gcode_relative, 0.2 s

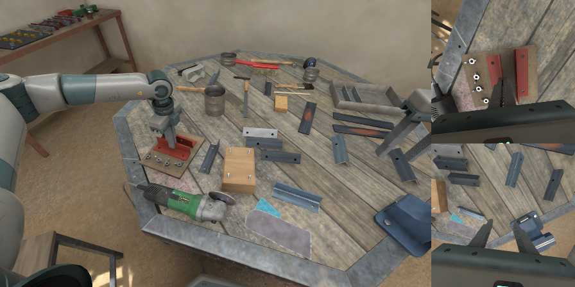R 523 -371 230, 0 2 -100, 2 -100 -2, 58. L 600 284 44, 0 0 -100, 98 -19 0, 3. Base. Head 11 47. Camera 134 15 598, 67 13 -73, 20 -98 0

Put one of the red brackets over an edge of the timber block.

T1 G91 G1 X6.3 Y29.6 Z0.1 A7.8 B-1.8 C7.9 S58.5
T2 G91 G1 X-0.1 Y-1.2 Z27.5 A-0.7 B0.0 C-1.0 S0.1
